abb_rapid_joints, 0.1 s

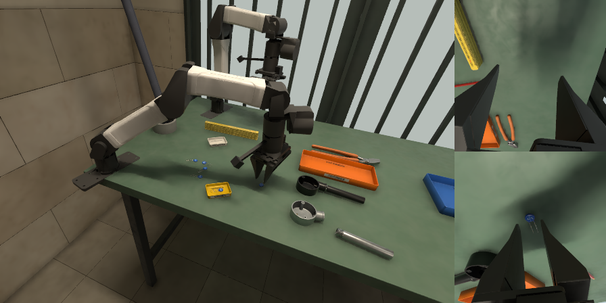R joints 29 56 40 78 83 -52, 494 -79 836, 2 15 -99, -99 16 0, 27. L joints 2 -4 99 84 90 -1, 270 291 960, 0 0 -100, 5 100 0, 75. Camera 678 -584 1272, -44 71 -55, 83 55 6
T_ROB_R: MoveAbsJ [28.6,56.3,39.9,78.3,82.9,-52.0], vmax, fine, tool0;
T_ROB_R: g_MoveTo 26.8;
T_ROB_L: MoveAbsJ [2.4,-3.6,99.1,84.2,89.9,-0.5], vmax, fine, tool0;
T_ROB_L: g_MoveTo 75.0;

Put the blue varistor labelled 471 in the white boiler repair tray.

T_ROB_R: MoveAbsJ [28.7,57.2,39.9,78.3,82.9,-51.7], vmax, fine, tool0;
T_ROB_R: g_MoveTo 26.2;
